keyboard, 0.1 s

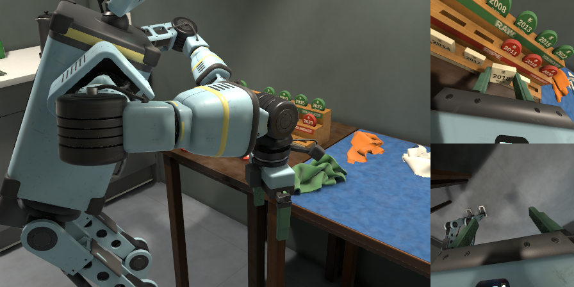R 88 485 710, 0 100 0, 27 0 -96, 110. L 142 585 1495, 62 58 53, 76 -28 -58, 47. Base. Camera 1442, -2 42 91, 100 4 0

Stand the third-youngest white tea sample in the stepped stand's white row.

L> d8 f3 w7 i3 e2 j1 x11
